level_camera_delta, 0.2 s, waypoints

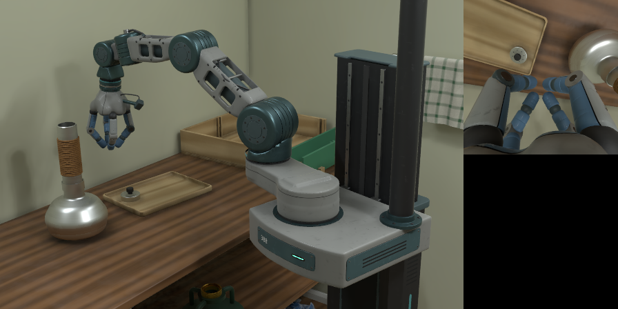R -361 606 1879, -10 99 5, -95 -7 -31, 21, tips 0 -22 156, 17 0 155, 0 18 155, -18 0 155. Base. Camera 813, -1 33 95, 100 2 0

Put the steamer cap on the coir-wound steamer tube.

R514548526500500501505t500499501i505500502m500505502r495500502 B500500500
